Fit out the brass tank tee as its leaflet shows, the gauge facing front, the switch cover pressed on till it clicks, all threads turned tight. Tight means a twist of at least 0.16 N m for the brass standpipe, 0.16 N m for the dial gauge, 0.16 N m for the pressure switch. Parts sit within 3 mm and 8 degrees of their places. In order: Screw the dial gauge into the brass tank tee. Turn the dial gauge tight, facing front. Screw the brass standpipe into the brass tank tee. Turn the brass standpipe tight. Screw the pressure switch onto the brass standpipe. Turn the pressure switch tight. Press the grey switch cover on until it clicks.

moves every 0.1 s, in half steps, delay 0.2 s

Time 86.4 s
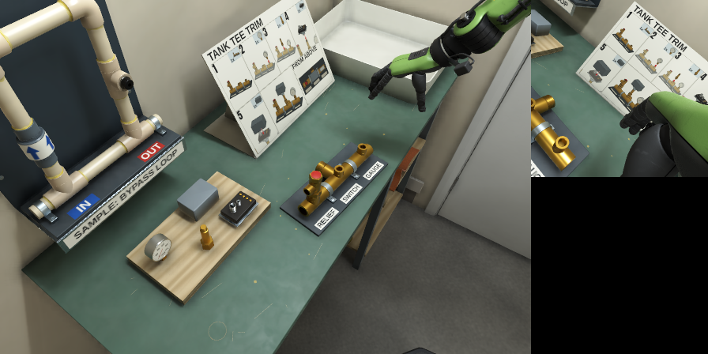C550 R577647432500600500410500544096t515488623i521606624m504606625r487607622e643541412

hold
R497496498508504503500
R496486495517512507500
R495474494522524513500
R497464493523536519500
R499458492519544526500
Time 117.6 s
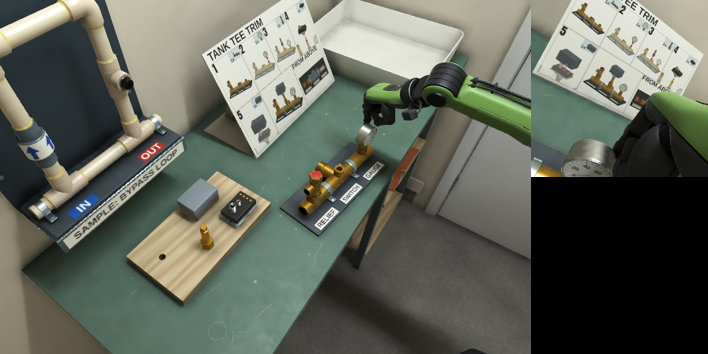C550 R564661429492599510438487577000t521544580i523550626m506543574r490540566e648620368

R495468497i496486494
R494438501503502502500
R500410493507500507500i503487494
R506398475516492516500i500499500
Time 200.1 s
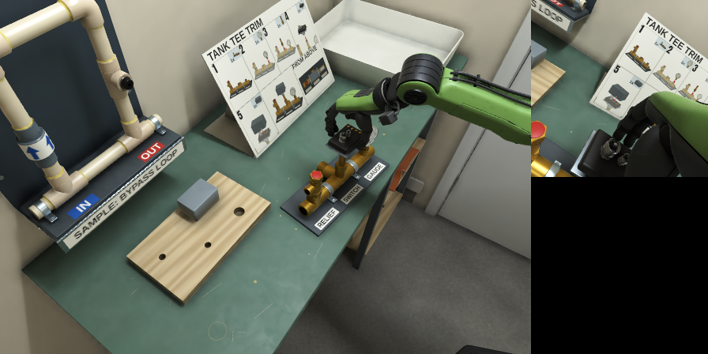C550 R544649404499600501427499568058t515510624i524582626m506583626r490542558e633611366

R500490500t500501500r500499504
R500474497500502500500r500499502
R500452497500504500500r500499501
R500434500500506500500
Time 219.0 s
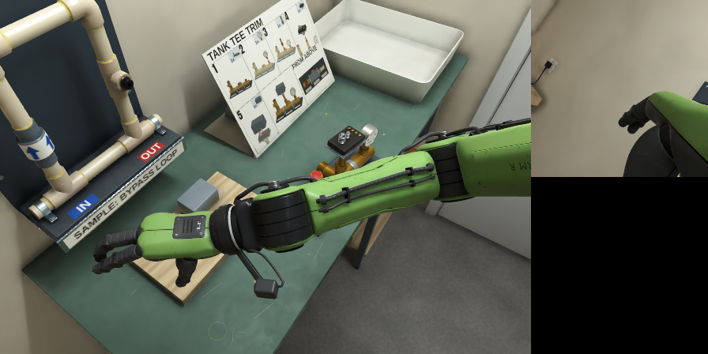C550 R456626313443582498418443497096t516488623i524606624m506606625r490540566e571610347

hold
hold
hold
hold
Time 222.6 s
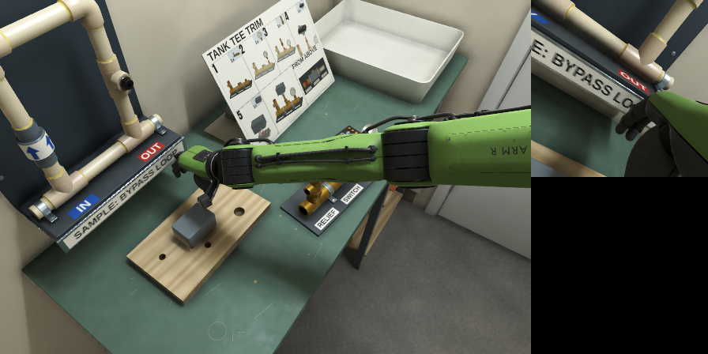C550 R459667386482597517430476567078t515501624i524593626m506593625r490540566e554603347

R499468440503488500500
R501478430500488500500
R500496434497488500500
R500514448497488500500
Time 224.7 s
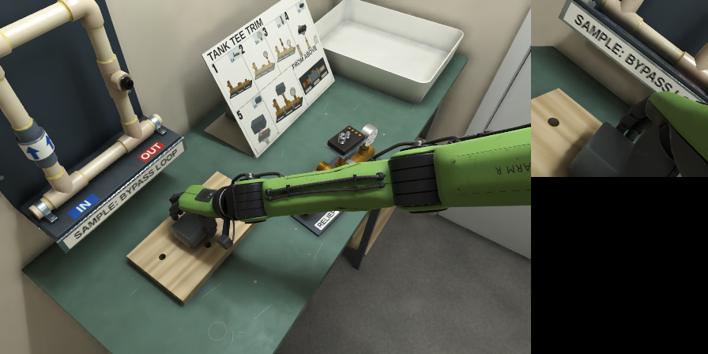C550 R459679368479597512415476547068t515507625i524590626m506590625r490540566e558609341

Rt500505500i500496500m500495500r500501500
Rt500504500i500496500m500495500
Rt500504500i500496500m500495500
Rt500504500i500496500m500495500
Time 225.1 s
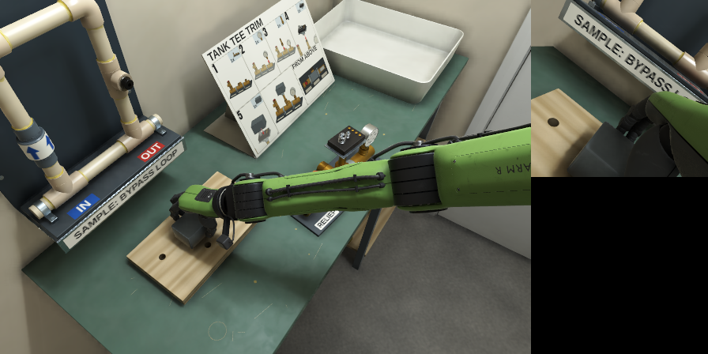C550 R459679368479597512415476547063t515508624i524587626m506585625r490540566e558609341

Rt500504500i500496500m500495500
Rt500499500i500500499m500499500
Rt501513499i499494500m500494499r500500498
Rt502527496i499488499m500489497r500500497
Rt503537491i499482498m500483495
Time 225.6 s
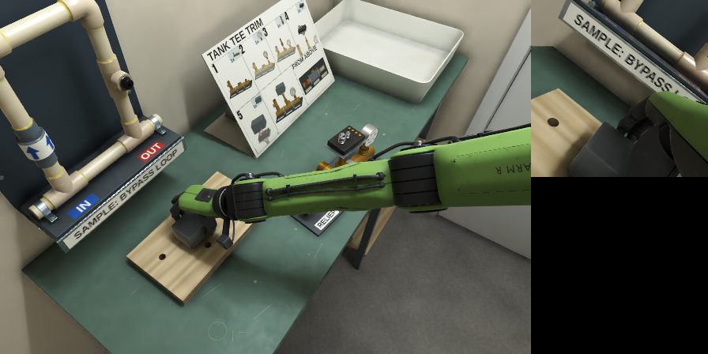C550 R459679368479597512415476547056t515510625i524583625m506580625r490541566e558609341

Rr500500497
Rt503537490i499480497m499481495r500500497
Ri498480497
Rr500500497
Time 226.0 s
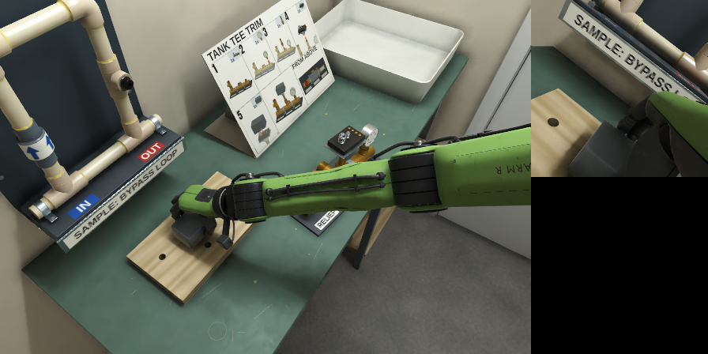C550 R460679368479597512415476547052t515514624i524582625m507580625r490541563e558609341

R500496500
R500478500500504500500
R499454502500510500500r500501497
R497424500500516500500
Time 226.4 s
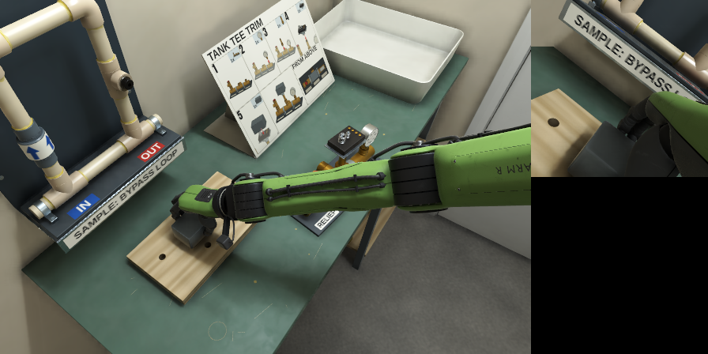C550 R460679368479597512415476547052t515514625i524582625m506579625r490541560e558609341

R496400495502520501500
R495386472505510503500r500501499
R495384445508494506500
R494396415513472509500
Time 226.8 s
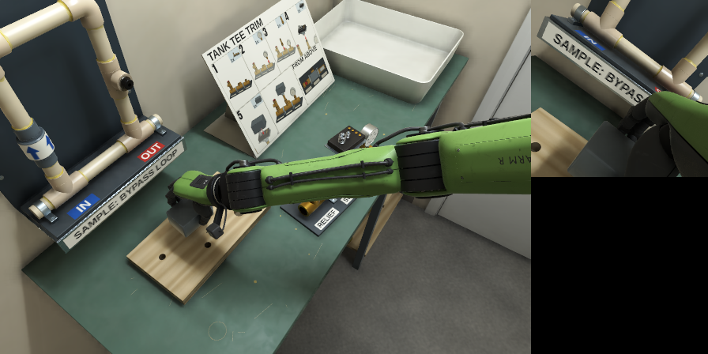C550 R459665368480597514421475556052t515514625i524581625m506579625r490542557e561606347

R495414393516456512500
R494428381515448513500
R493438375510450517500
R492446369506454519500
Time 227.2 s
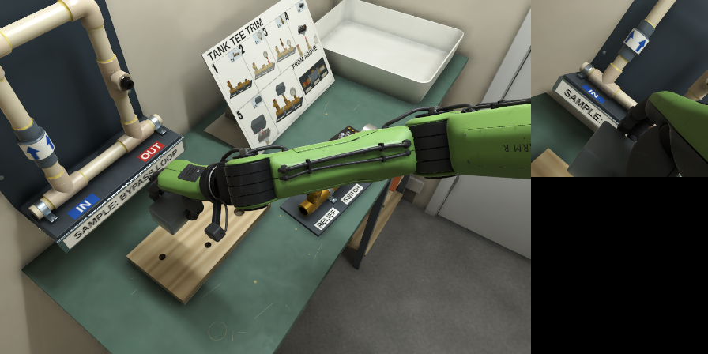C550 R458643353471594518415466540052t515514625i524581625m506579625r490542556e565603353

R492454369503458520500
R491462371498464520500
R492470377493470520500
R493478389490478517500
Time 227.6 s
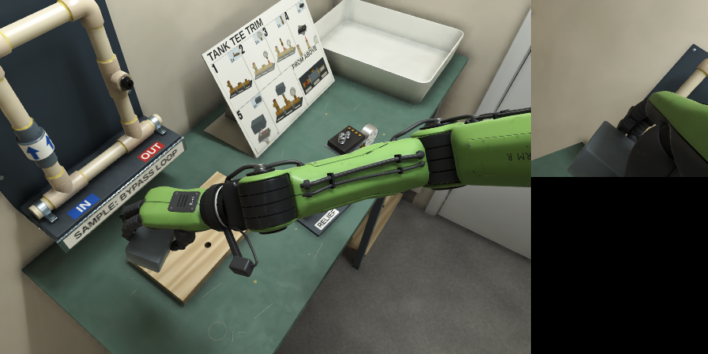C550 R455631327455588512412454509052t515514625i524581625m506579625r490542556e567607348

R496486409491484513500
R498494444494490508500
hold
hold
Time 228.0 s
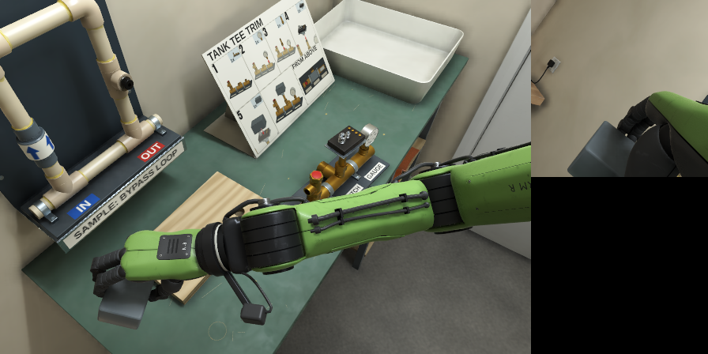C550 R453625304444583499417444497052t515514625i524581625m506579625r490542556e566616335

hold
hold
hold
R502502497
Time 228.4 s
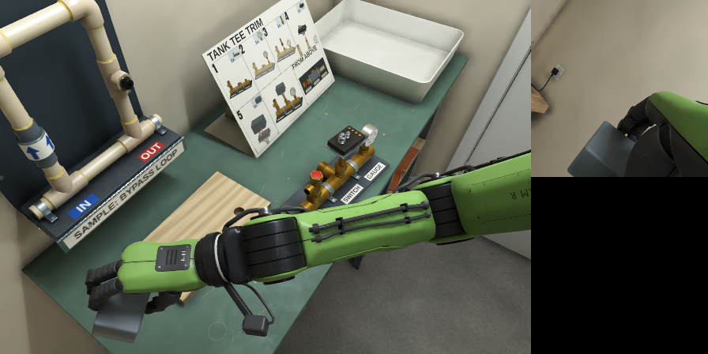C550 R453625302442582497418442496052t515514625i524581625m506579625r490542556e566617333

hold
hold
Rt502536490i499481497r500501499
hold
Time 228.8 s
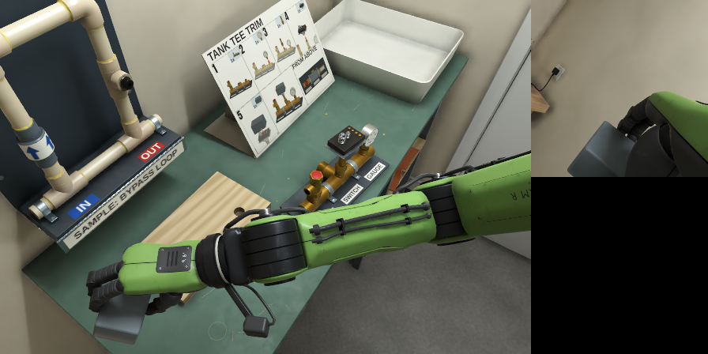C550 R453625302443582497418442496052t515514625i524581625m506579625r490542556e567618333

B499500499
B494500492
B484500478
R505498503 B472501461
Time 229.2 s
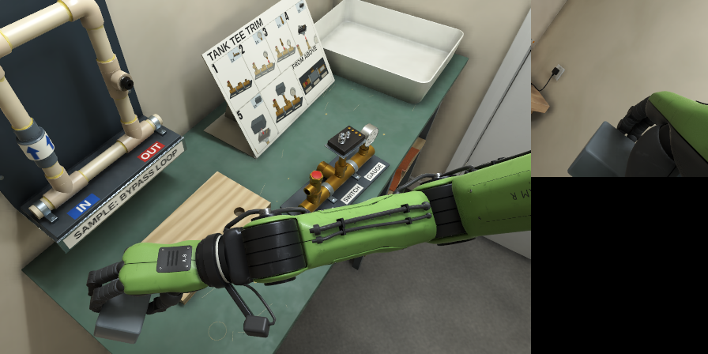C550 R453626302443582497418443496052t514513624i524581625m506579625r490543555e567618333

B462502446
R513494506 B453503435
B448503429
R503498500 B445504425
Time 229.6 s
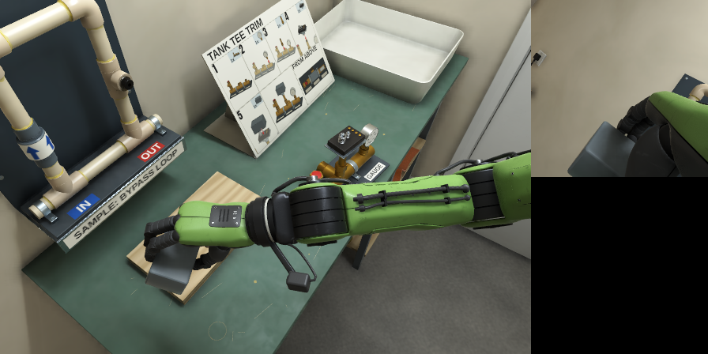C550 R471626323443582504418443506052t514513624i524581625m506579625r490543555e584617339

B445504425
B448504430
B454503440
B463502451
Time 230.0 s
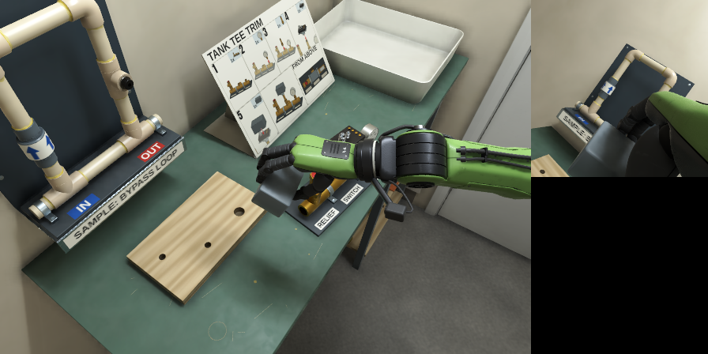C550 R511626356445582516421443523052t514513624i524581625m506579625r490543555e624617347

R492500497 B473501465
R490502497 B485501480
B495501489
R491504499 B501501485
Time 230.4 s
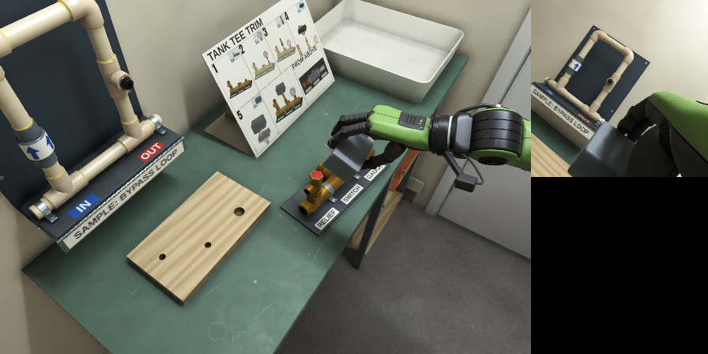C550 R539625370447582523425442533052t514513624i524581625m506579625r490543555e653617348

R494502501 B501501468
Rt504537490i498481497 B501501450
B500501438
R509498501 B501501430
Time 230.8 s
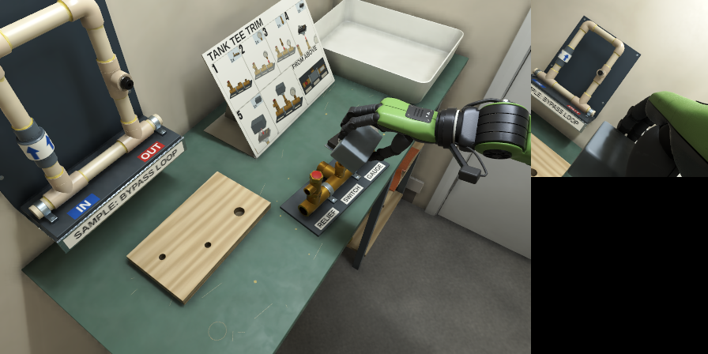C550 R545626378449582527427443538052t514513624i524581625m506579625r490543555e658618347

B500501428
B501501430
B501501438
B501501449
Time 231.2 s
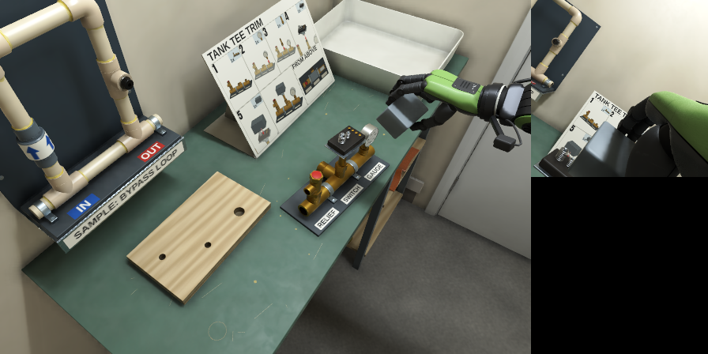C550 R572626399455582536436442551052t515513624i523581625m506579625r490543555e675617347

R498498499 B500501464
B500501481
R496498499
R494500498
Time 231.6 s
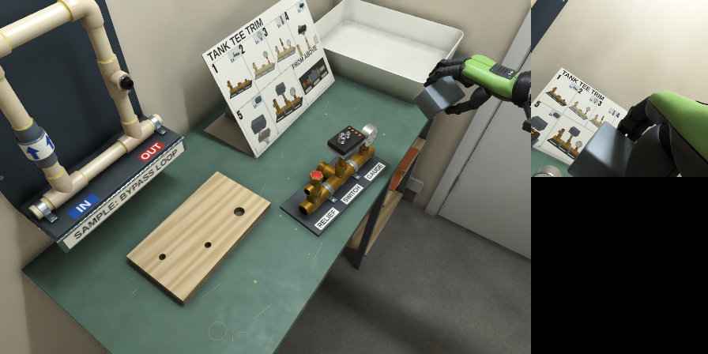C550 R591625410460582542444442559052t515513624i523581625m506579625r490543555e688617344

hold
hold
hold
R473498496496502499500 B500500500
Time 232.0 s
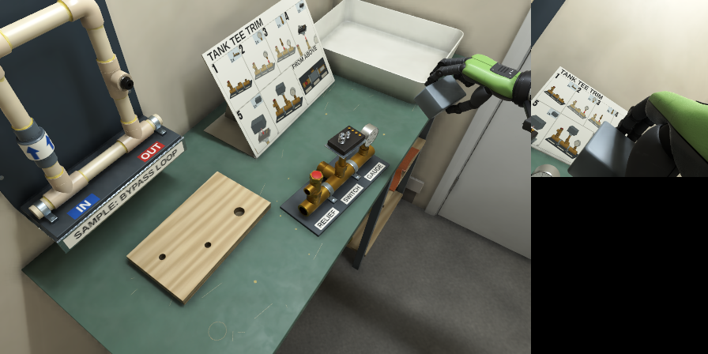C550 R591626410460582542444443559052t515513624i523581625m506579625r490543555e688618344

R441496493491504499500
R408494491487504494500
R391494491484500488500
R376494488481494482500
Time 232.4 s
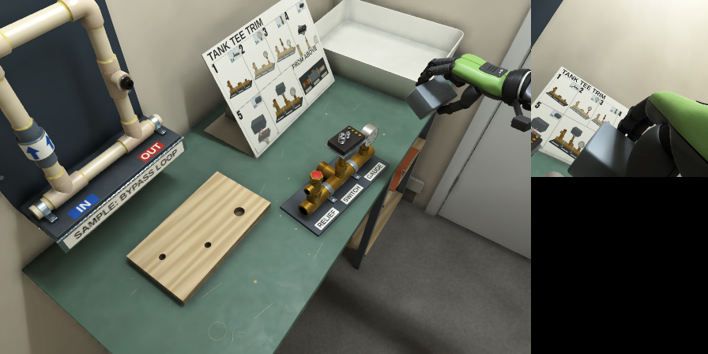C550 R583625409462584539444445563052t515513624i523581625m506579625r490543555e680620342

R374494484480490476500
R381494481480484473500
R393500481483482473500
R424516483486484478500
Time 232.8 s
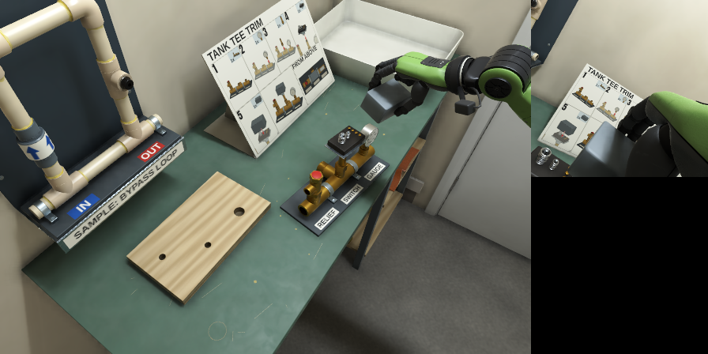C550 R559625407473593525435463566052t515513624i523581625m506579625r490543555e649617341

R452532488492490484500
R480540493
R494536498498498499500
R501522498
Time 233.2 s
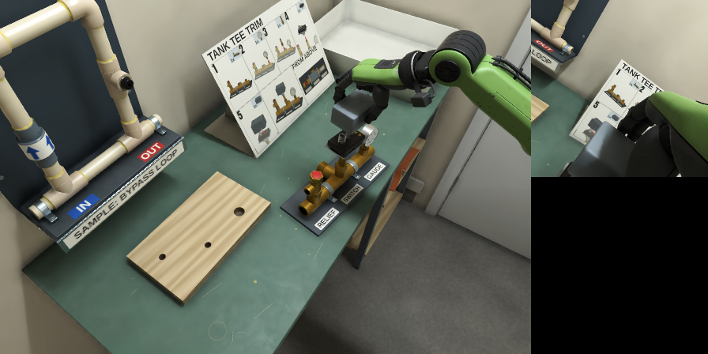C550 R545629403485598515424479562052t515513624i523581625m506579625r490543555e630607342

R500508500
hold
hold
hold
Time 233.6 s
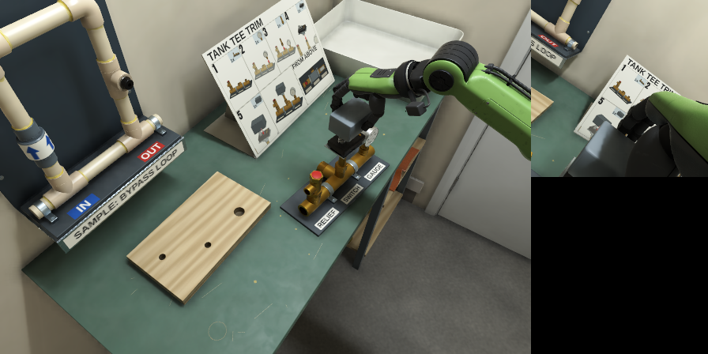C550 R545633403485598514424479562052t515513624i523581625m506579625r490543555e630607342

hold
hold
R500498500
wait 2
R499500502
R499504502499502502500
R498508503496504502500
R499512502
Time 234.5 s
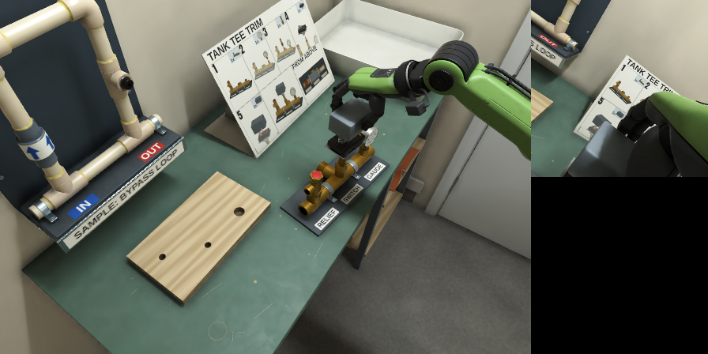C550 R545633404485598514424479562052t515513624i523581625m506579625r490543555e630607342

R499510502
R500512500
R500512500
R500512500
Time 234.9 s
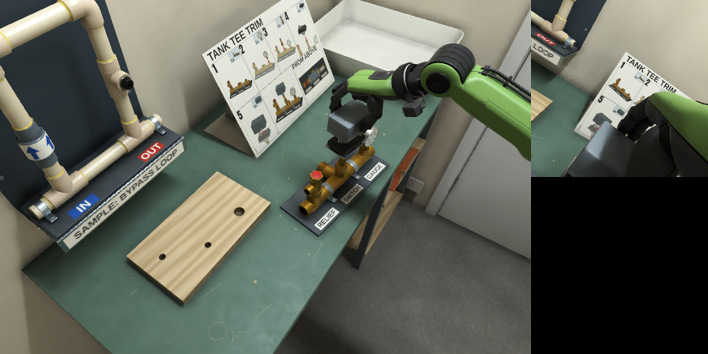C550 R544635404484598513426480563052t515513624i523581625m506579625r490543555e630607342

R500510500
R501510498
R501510498
R500512500
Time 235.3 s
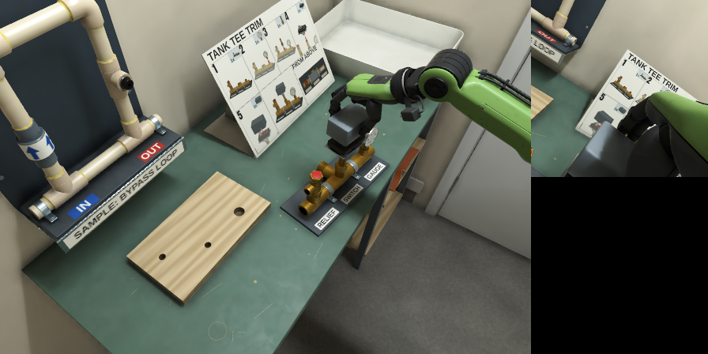C550 R544638404484598513425480563052t515513624i523581625m506579625r490543555e630607342

R500512500
R500512500
R498510499
R498510499
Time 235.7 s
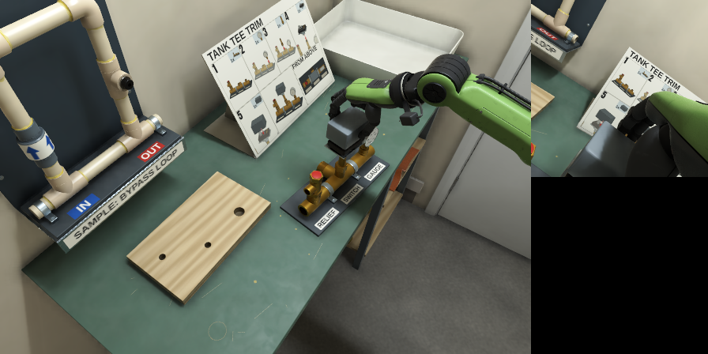C550 R544640404484598513425479563052t515513624i523581625m506579625r490543555e630607341

R500510500
R501512498
R501512498
R500510500
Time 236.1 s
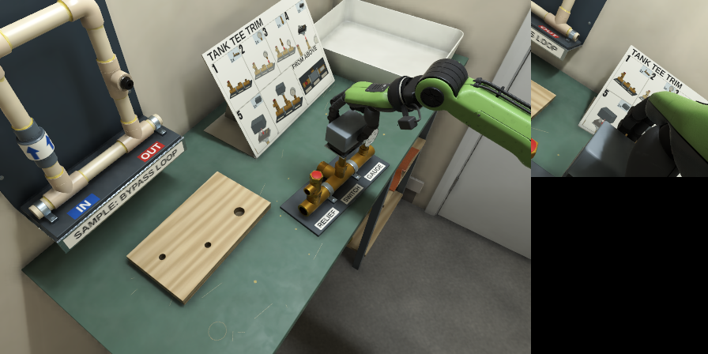C550 R544642404484598513425479563052t515513624i523581625m506579625r490543555e630607341

R500510500
R500510500t505537490
R500512500
R499512502
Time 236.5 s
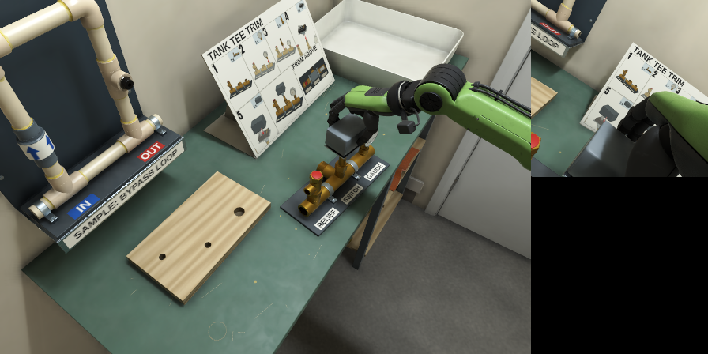C550 R544644404484598513425479563052t515513624i523581625m506579625r490543555e630608341

R500516500
R500520500
R499524502
R499528502
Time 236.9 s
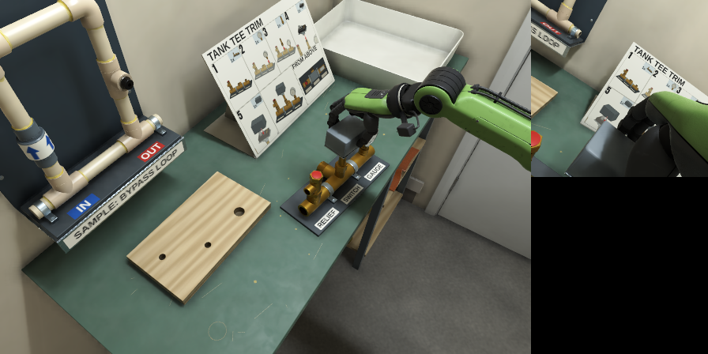C550 R544645404484598513425479563052t515513625i523581625m506579625r490543555e630608341

R500532503
R500536503
R500540503t503537490
R502542501
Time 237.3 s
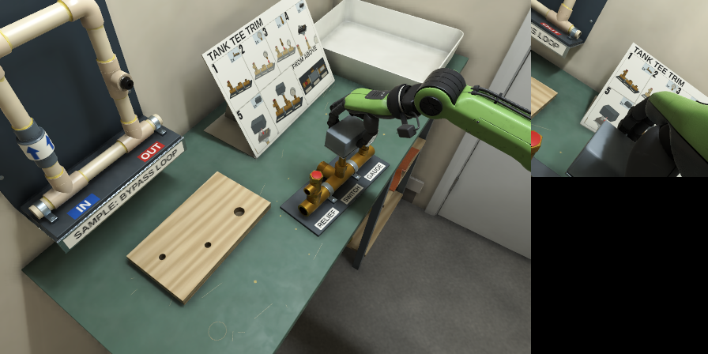C550 R544646404483598514426478563052t515513624i523581625m506579625r490543555e630607341

hold
R500540503497500498500
hold
R500538503
R500518503
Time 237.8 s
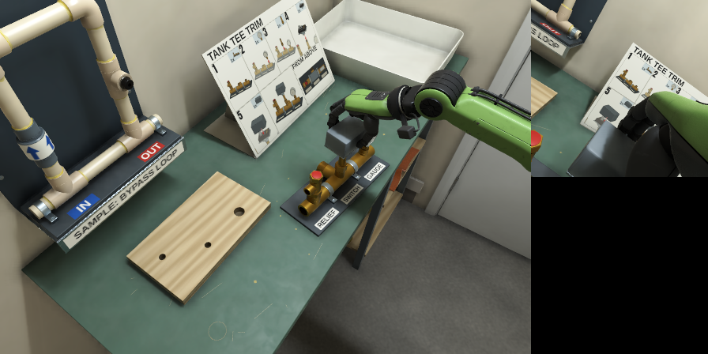C550 R544646404482597514426478563052t514513624i523581625m506578625r490543555e630608341

R500496503
R499490502
R500490500500500500500
hold
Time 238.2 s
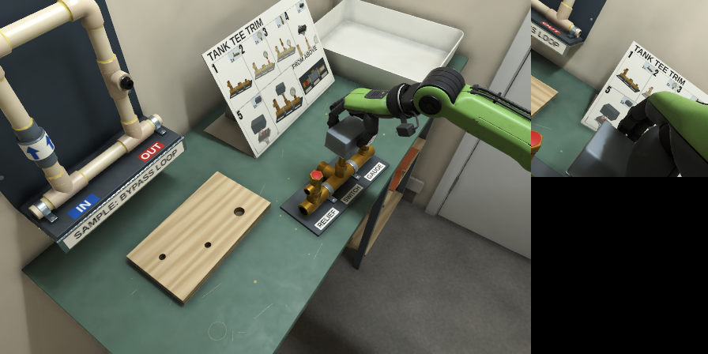C550 R544646404484598513426480564052t515513624i523580625m506578625r490543555e630608341

R500492500
R501498498
hold
hold
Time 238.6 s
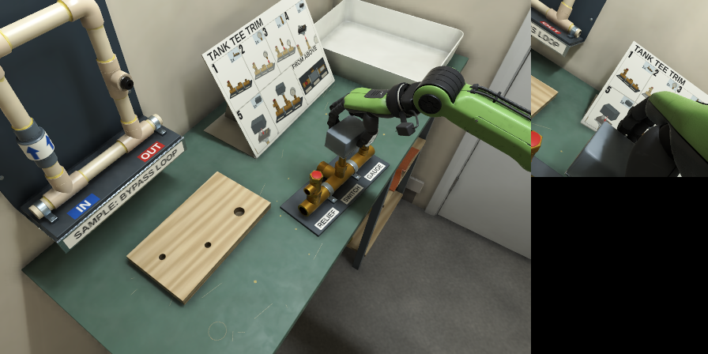C550 R544645404484598513426480564052t515512624i523580625m506578625r490543555e631608341

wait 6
Rt501522497i499490499m500490498
Rt500502500i500499500m500499500
Rt500499500i500501500m500501500
R501500498t500498500i500503500m500503500
Rt500497500i500503500m500503500
Rt500493499i500507500m500507500r500499502
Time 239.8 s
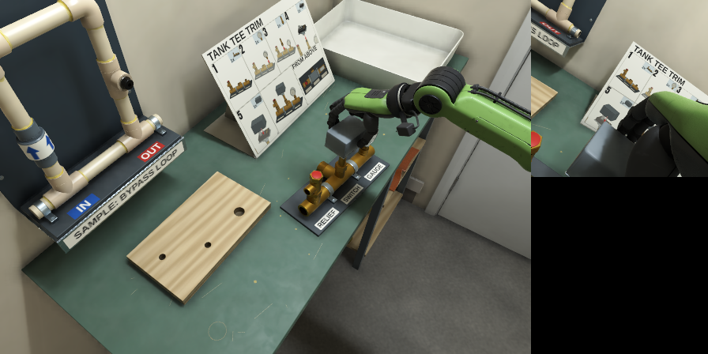C550 R544645404484598513426479564055t515510624i523582625m506579625r490543555e631608341

Rt500495500r500498506
Rt500498500i500502500m500503500r500498507
R500490500t500502500i500498500r500498507
R500466500r500499505
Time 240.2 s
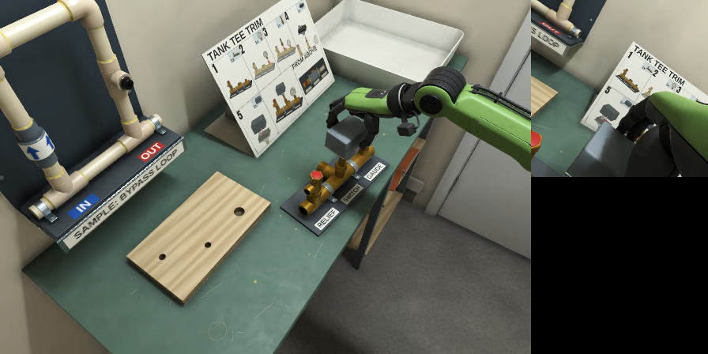C550 R544645404484598513426479564067t515505624i523588625m506586625r490542557e631608341

R504440498503500502500
R513422492507500507500r500500502
R532420479513500516500
R553422464522500528500
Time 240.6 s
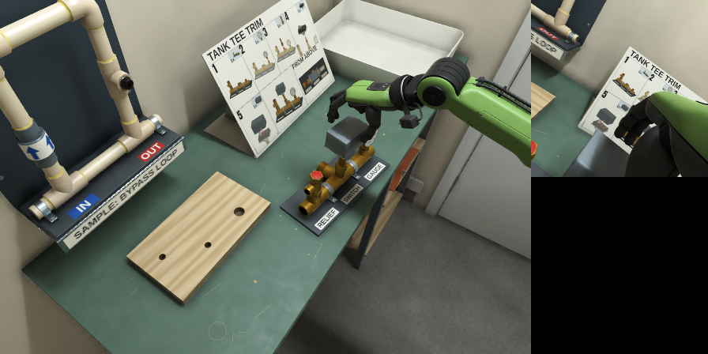C550 R544639404483598514426478563064t515507624i523586625m506586625r490540565e631608341

R569436451527498531500
R572450448524496529500
R564464452518496523500
R552478461516498516500
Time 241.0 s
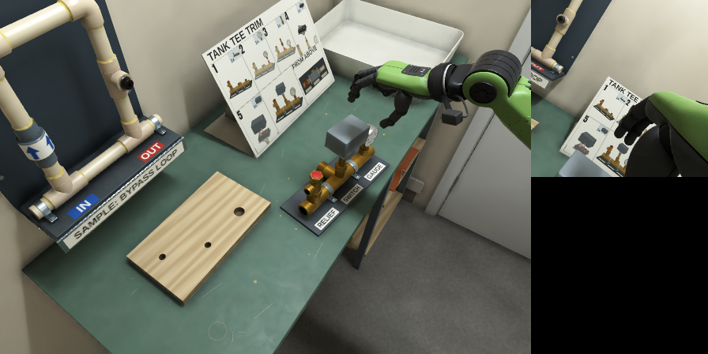C550 R553623398467591527431458559064t515507624i523586625m506586625r490540566e643618334

R537490472510498510500
R518498486
hold
R498500499500500500500
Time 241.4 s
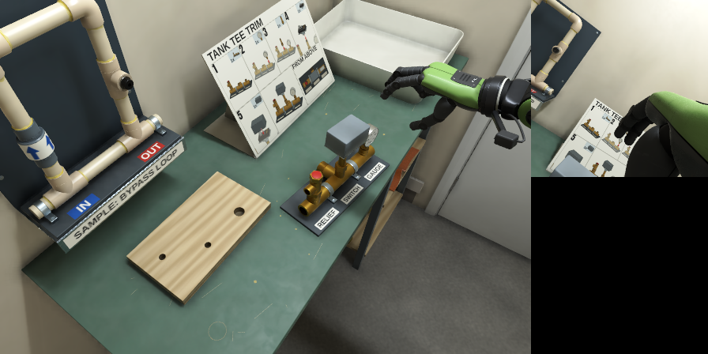C550 R564617390456582536436443551064t515507624i523586625m506586625r490540566e658624327

hold
hold
hold
hold
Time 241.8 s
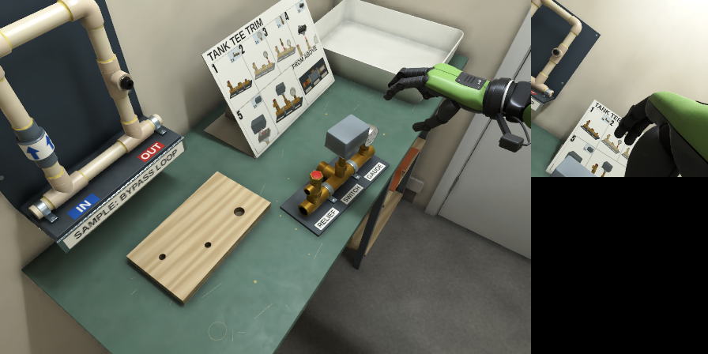C550 R565617389455582536436443551064t515507624i523586625m506586625r490540566e659625327

hold
hold
hold
hold
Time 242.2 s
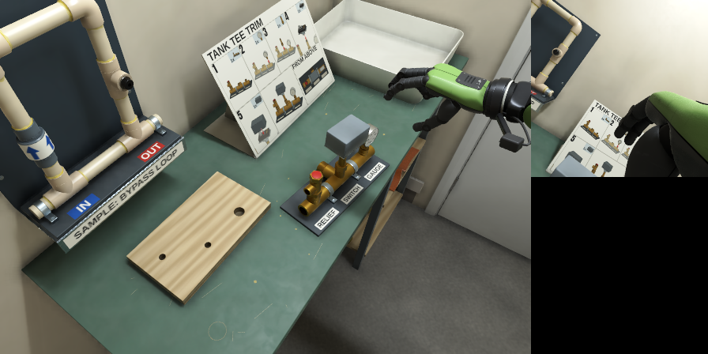C550 R565617389455582536436443551064t515507624i523586625m506586625r490540566e659625327

hold
hold
hold
hold
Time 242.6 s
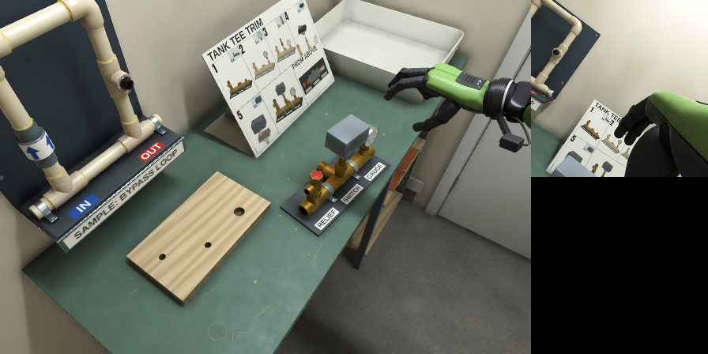C550 R565617389455582536436443551064t515507624i523586625m506586625r490540566e659625327

done
